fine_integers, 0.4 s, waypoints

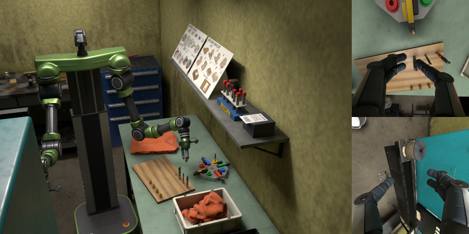R 777 -342 250, 67 -7 -74, 74 -7 67, 70, tips 0 -44 146, 12 43 147, -12 43 147. L 466 508 161, 0 2 -100, 98 -17 -1, 17, tips 0 18 145, 12 -16 146, -12 -16 147. Base. Camera 2133 -184 1386, -83 31 -46, 36 93 -1
77733,-34176,25040,18584,16893,6472,6972,0,-4397,14581,1152,4286,14659,-1151,4286,14659,46635,50783,16110,-23934,-20084,-134,1710,0,1783,14534,1152,-1649,14603,-1151,-1625,14651,0,0,0

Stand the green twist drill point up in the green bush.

77728,-34190,25030,18580,16895,6474,7031,0,-4499,14575,1151,4353,14670,-1152,4353,14670,47839,45255,14537,-24825,-19262,-3,1708,0,1836,14531,1151,-1638,14607,-1151,-1659,14663,-2,0,-1
